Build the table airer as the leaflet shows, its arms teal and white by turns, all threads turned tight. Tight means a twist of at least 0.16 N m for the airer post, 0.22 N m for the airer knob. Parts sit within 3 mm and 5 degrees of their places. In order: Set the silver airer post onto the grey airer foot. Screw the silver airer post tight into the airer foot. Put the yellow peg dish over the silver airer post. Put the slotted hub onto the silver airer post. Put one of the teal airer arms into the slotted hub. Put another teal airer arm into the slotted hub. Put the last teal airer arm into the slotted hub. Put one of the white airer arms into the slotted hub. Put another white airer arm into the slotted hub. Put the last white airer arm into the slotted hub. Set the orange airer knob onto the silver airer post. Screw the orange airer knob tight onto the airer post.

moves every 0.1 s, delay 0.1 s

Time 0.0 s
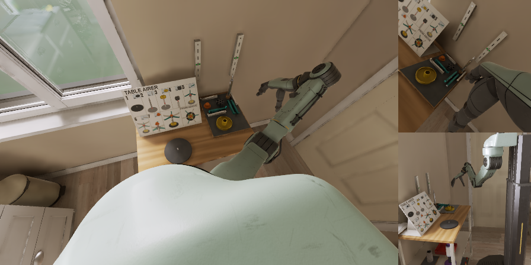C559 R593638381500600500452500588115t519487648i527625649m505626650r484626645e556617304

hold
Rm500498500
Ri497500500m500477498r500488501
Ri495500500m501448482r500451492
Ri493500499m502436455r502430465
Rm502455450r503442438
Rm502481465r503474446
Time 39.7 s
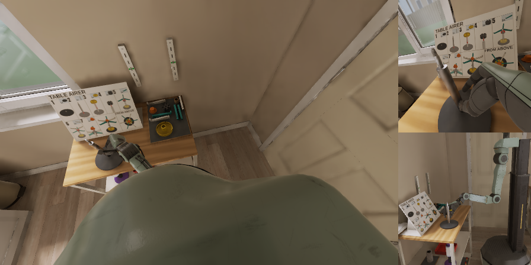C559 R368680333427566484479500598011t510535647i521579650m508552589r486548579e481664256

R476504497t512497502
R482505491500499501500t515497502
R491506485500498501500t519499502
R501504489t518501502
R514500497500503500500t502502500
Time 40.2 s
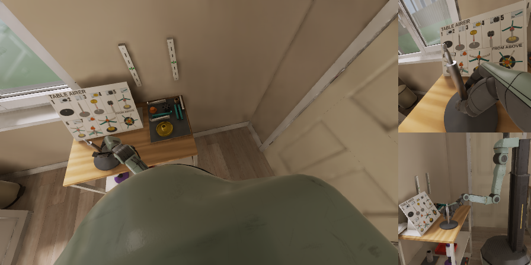C559 R366681328427566482476500597015t526531649i521579650m508552589r486548579e482664255

R515498501500504501500t495502500
R507499502t493501499
hold
hold
R496500499t499499500i499501500
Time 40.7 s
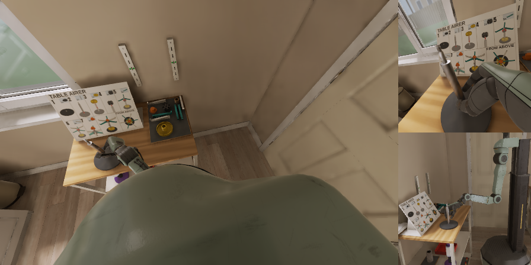C559 R370681329426566484479500598014t520533648i521579650m508552589r486548579e484664253

R493499499
R494500499i500501500
hold
hold
hold
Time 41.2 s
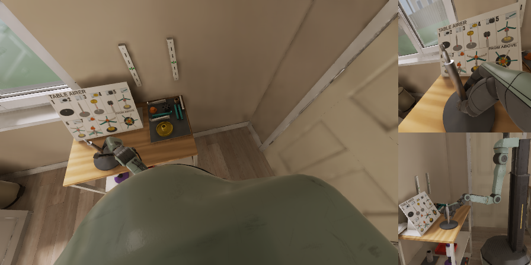C559 R367681329426566484479500598015t520532648i521580650m508552589r486548579e483664254

hold
hold
Rt500503500i500497500
Rt500505500i500496500
Ri500496500
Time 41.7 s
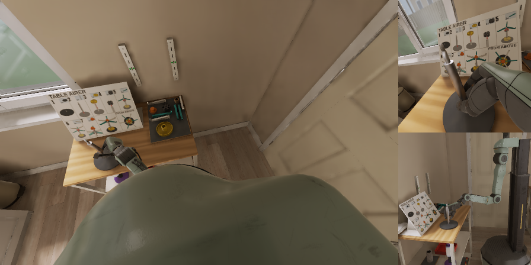C559 R367681329426565484479500598011t520535649i521578650m508552589r486548579e483664254

Rt500504500i501496500
Rt500504500i501495500
Ri500501500
Rt500506498i500493498
Rt502521493i503478492m500500497r500500497
Rt504534485i507464484m500500496
Rt505537483i508462481r500500496
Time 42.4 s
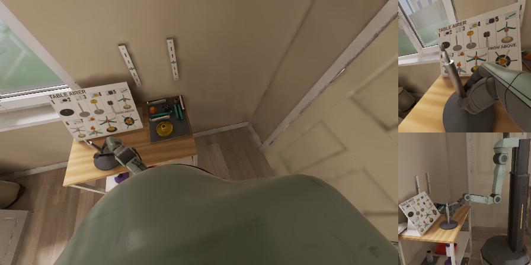C559 R367681329426565484479500598005t520540648i521574650m508552588r486549578e483664254

R500500499500504500500t505538483i508462481m500500496r500500497
R501500498500512499500m500500496r500500497
R501500497500518499500t505537483m500500496r500501497
R500501497500520500500m500500496r500501497
R500501497500520500500
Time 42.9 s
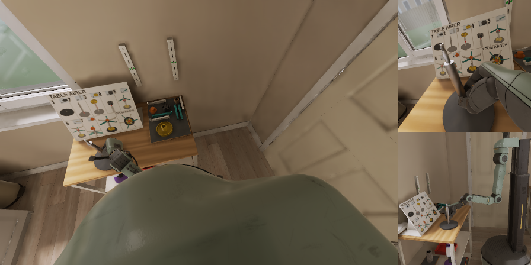C559 R367681328425566499499501600003t518541648i521574650m508552581r486549573e483664251

R500501497500522500500i508461481m500500496r500501497
R500501497500524500500
R500501497501525499500
R499501497501526499500t509534484i508460480m500501498r500501498
R499501498500525499500
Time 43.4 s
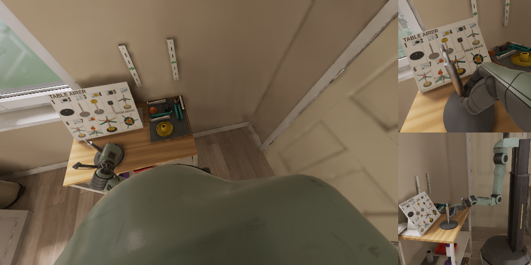C559 R367680328431565531541500591002t516543647i521575650m508553577r486550569e474663252

R500501499500523499500
R501501500500516499500
hold
hold
R501500500500500500500t512534485
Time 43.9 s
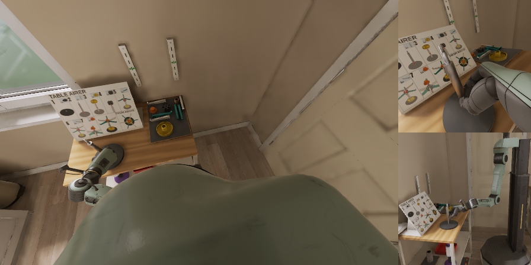C559 R367680327441565548564500577002t515542646i521574650m508554575r486551568e465660252

hold
R500500501
hold
hold
R500500500500500500500
